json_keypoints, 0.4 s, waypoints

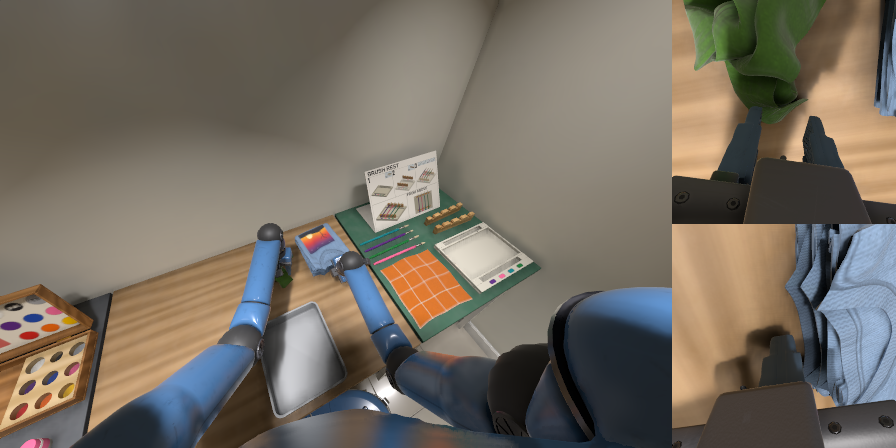R 582 -108 23, 40 12 -91, 87 26 42, 0. L 594 107 76, 0 0 -100, -10 -99 0, 40. Base. Camera 108 -14 845, 66 -12 -74, -18 -98 0
{"right": {"points": [533.4, -122.7, 131.7, 573.3, -110.7, 18.7, 590.6, -105.5, 27.1]}, "left": {"points": [593.2, 107.1, 196.2, 590.6, 77.1, 76.2, 596.7, 137.0, 76.2]}, "base": [0.0, 0.0, 0.000]}

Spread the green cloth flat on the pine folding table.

{"right": {"points": [517.0, -129.2, 136.0, 556.8, -117.2, 22.9, 574.1, -111.9, 31.4]}, "left": {"points": [593.9, 114.3, 183.8, 590.4, 75.8, 63.9, 598.2, 152.6, 63.8]}, "base": [-0.1, 0.0, 0.000]}
